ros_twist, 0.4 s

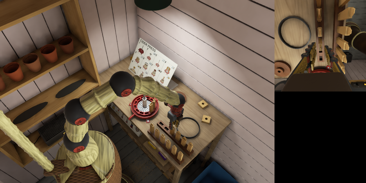R 198 -549 145, 0 1 -100, -58 82 1, 28. Base. Camera -497 -314 1442, 61 -2 -79, -9 -99 -5

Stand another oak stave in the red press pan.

twist: {linear: {x: -0.001, y: 0.001, z: -0.051}, angular: {x: 0.00, y: 0.00, z: -0.01}}
gripper: {position: 0.000}
cmd_vel: {linear: {x: 0.000, y: 0.000}, angular: {z: 0.000}}
